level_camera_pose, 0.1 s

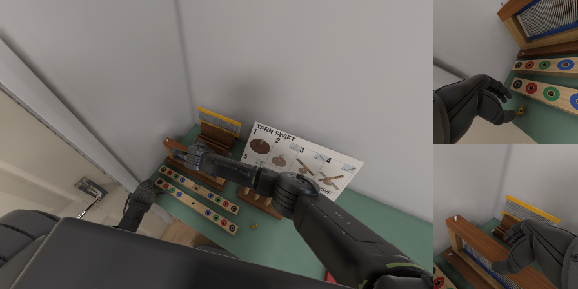R -106 606 401, -36 92 17, 32 -5 95, 47, tips 13 10 105, 18 68 105, 3 69 106, -10 69 102, -23 71 92. L -284 732 265, 0 100 0, 48 0 -88, 22, tips 12 -22 105, 20 -56 106, 6 -57 105, -8 -34 55, -18 -33 50. Base. Head 12 54. Camera 784, 0 81 59, 100 0 0
R473652350464592517532495595047t500500500i500500500m500500500r500500500l500500500 L429683316500600500548500412022t500500500i500500500m500500500r500500500l500500500 B500500500 E500500

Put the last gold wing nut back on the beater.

R475646345464592517532495595047i500501500 Lr500499500l501500499
